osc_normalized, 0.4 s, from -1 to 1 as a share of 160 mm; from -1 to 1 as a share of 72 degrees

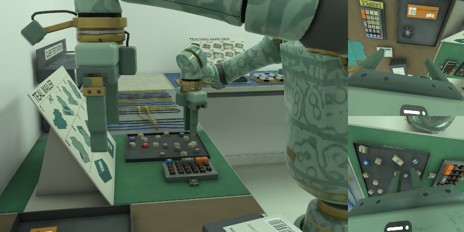R 410 -178 76, 1 1 -100, -43 90 0, 25. L 575 385 257, 0 0 -100, 0 -100 0, 110. Base. Camera 495 866 408, -3 -96 -27, -100 3 0

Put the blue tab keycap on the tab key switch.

[0.086, -0.578, -0.090, -0.003, -0.001, 0.297, 0.55, 0.000, 0.000, 0.000, 0.000, 0.000, 0.000, -1.00, 0.000, 0.000, 0.000]
